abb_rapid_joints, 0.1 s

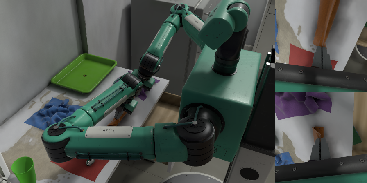R joints 96 48 -109 137 -116 78 4, 441 -175 838, 30 -1 -95, -95 1 -30, 2. L joints 82 21 -93 123 63 -94 13, 452 7 839, 31 0 -95, -95 0 -31, 1. Torso joints 537. Base. Camera 14 796 1692, 31 -72 -62, -91 -40 1
T_ROB_R: MoveAbsJ [96.1,47.7,-108.6,137.2,-115.8,78.4,4.1], vmax, fine, tool0;
T_ROB_R: g_MoveTo 1.9;
T_ROB_L: MoveAbsJ [82.1,20.5,-92.7,123.4,62.9,-93.8,12.6], vmax, fine, tool0;
T_ROB_L: g_MoveTo 1.2;
Set_torso [537.2];
Set_base [0.0,0.0,0.0];

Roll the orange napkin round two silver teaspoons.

T_ROB_R: MoveAbsJ [93.7,47.5,-109.9,139.6,-122.0,79.5,7.6], vmax, fine, tool0;
T_ROB_R: g_MoveTo 3.3;
T_ROB_L: MoveAbsJ [81.0,19.9,-95.0,125.4,58.7,-94.3,15.7], vmax, fine, tool0;
T_ROB_L: g_MoveTo 3.4;
Set_base [0.2,0.0,0.0];
